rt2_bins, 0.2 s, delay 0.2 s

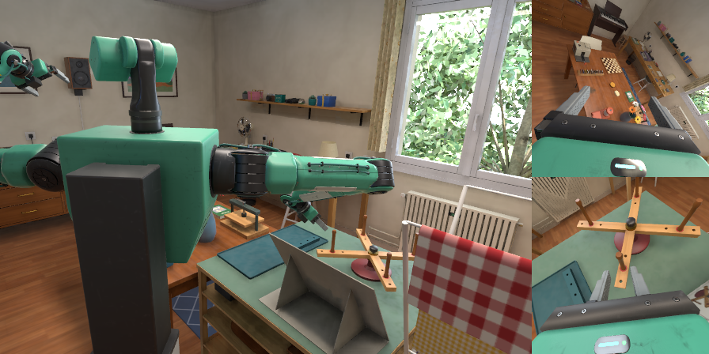R 509 -521 218, 23 -67 -71, -95 -32 -1, 38. L 467 515 746, 90 0 -43, 19 -89 41, 110. Base. Camera -722 -315 786, 96 3 -29, 4 -100 3

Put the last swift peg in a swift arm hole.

0 126 133 138 128 128 128 168 128 128 128 128 128 128 0 128 128 128
